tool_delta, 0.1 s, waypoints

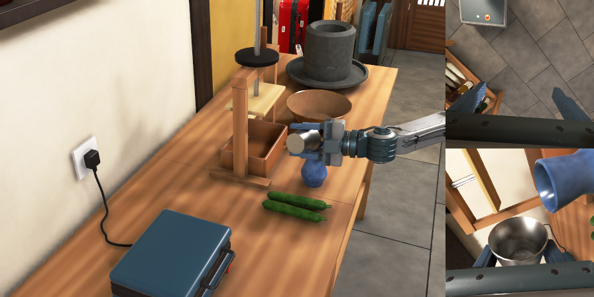R 168 618 995, -95 8 30, -1 96 -29, 61. L 606 404 155, 0 100 0, 35 0 -94, 110. Camera 789, -1 54 84, 100 2 0

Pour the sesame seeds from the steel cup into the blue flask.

R463526524482505453490 L500500500500500500500
